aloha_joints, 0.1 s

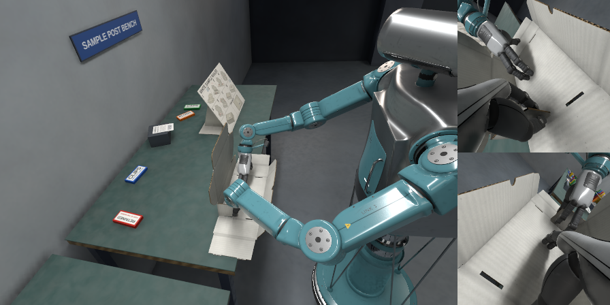R joints 58 7 -41 46 66 -72 -69, 570 -75 803, 1 -4 -100, 9 100 -4, 96, tips 15 -37 106, 21 130 107, 4 130 108. L joints 61 26 -62 70 69 -56 -50, 589 126 826, 24 16 -96, -21 97 11, 20, tips 25 -49 120, 23 -61 124, 4 -107 125. Torso joints 311. Base. Camera 380 718 1604, 24 -75 -61, -97 -23 -10
[1.064, 0.447, -1.086, 1.223, 1.201, -0.976, -0.880, 0.21, 0.025, -0.049, 0.120, 0.023, -0.061, 0.124, 0.004, -0.107, 0.125, 1.017, 0.128, -0.710, 0.799, 1.160, -1.260, -1.207, 1.00, 0.015, -0.037, 0.106, 0.021, 0.130, 0.107, 0.004, 0.130, 0.108, 0.311, 0.000, 0.000, 0.000]

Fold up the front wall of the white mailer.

[1.115, 0.375, -1.151, 1.148, 1.113, -1.053, -0.816, 0.05, 0.027, -0.071, 0.106, 0.020, -0.043, 0.116, 0.004, -0.107, 0.125, 1.035, 0.104, -0.740, 0.738, 1.126, -1.263, -1.201, 1.00, 0.016, -0.036, 0.107, 0.021, 0.130, 0.107, 0.005, 0.118, 0.115, 0.310, 0.000, 0.000, 0.000]
